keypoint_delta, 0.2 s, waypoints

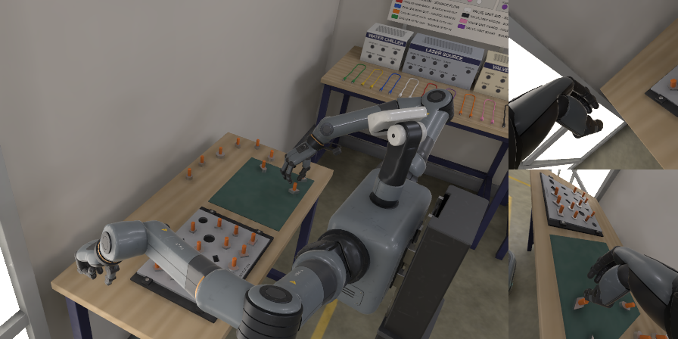R 245 958 1312, 0 100 1, -95 0 -32, 21, tips 17 28 123, 25 66 125, 6 66 125, -13 40 66. L -270 856 723, 0 100 0, 83 0 -56, 23, tips 17 -27 124, 25 -66 125, 6 -66 124, -13 -40 66. Base. Camera 1043, 6 58 81, 99 -10 0

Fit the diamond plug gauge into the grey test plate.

R510507519506499498496499501t500500500i500500500m500500500r500500500 L500500500t500500500i500500501m500500500r500500500 B500500500
